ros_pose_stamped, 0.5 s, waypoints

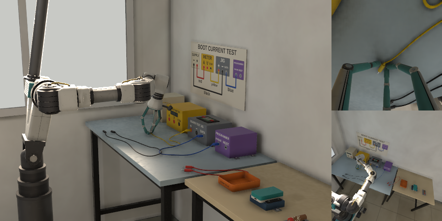R 633 148 13, -17 23 -96, -90 -42 6, 13, tips 0 -26 199, 5 3 200, -6 3 200. Base. Camera -212 -2165 695, 37 90 -22, 93 -38 0
pose: {position: {x: 0.6333, y: 0.1483, z: 0.0133}, orientation: {x: -0.832, y: 0.535, z: 0.137, w: 0.051}}
gripper: {position: 0.0133}
thumb: {thumb_x: 0.0000, thumb_y: -0.0260, thumb_z: 0.1990}
index: {index_x: 0.0053, index_y: 0.0033, index_z: 0.1997}
middle: {middle_x: -0.0061, middle_y: 0.0034, middle_z: 0.1998}
base: {forward: 0.0000, left: 0.0000, turn_left: 0.000}

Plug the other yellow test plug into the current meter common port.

pose: {position: {x: 0.6328, y: 0.1483, z: 0.0104}, orientation: {x: -0.832, y: 0.536, z: 0.138, w: 0.049}}
gripper: {position: 0.0000}
thumb: {thumb_x: 0.0000, thumb_y: -0.0198, thumb_z: 0.1996}
index: {index_x: 0.0024, index_y: 0.0015, index_z: 0.1997}
middle: {middle_x: -0.0026, middle_y: 0.0014, middle_z: 0.1993}
base: {forward: -0.0001, left: 0.0001, turn_left: 0.000}
